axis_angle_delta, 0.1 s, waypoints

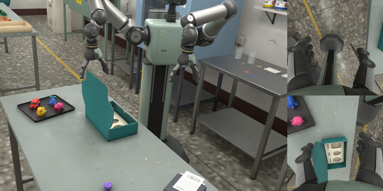R 342 -504 223, -8 7 -99, -34 93 9, 122, tips 0 -71 145, 23 69 147, 0 69 147, -23 69 147. L 483 -43 237, 0 0 -100, 0 -100 0, 122, tips 0 71 145, 23 -69 147, 0 -69 147, -23 -69 147. Base. Camera 1841 -618 805, -87 23 -42, 22 97 8

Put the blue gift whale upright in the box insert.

right position: -0.4 -7.2 -0.6; rotation: 0.25 0.09 0.96 30.5; gripper: 9.9; thumb: 0.0 1.1 0.0; index: 0.0 -1.4 0.0; middle: 0.0 -1.4 0.0; ring: 0.0 -1.4 0.0
left position: 0.1 0.1 0.0; rotation: -0.97 0.17 0.18 0.1; gripper: 9.9; thumb: 0.0 -1.2 0.0; index: 0.0 1.4 0.0; middle: 0.0 1.4 0.0; ring: 0.0 1.4 0.0
base: 0.0 0.0 -0.1
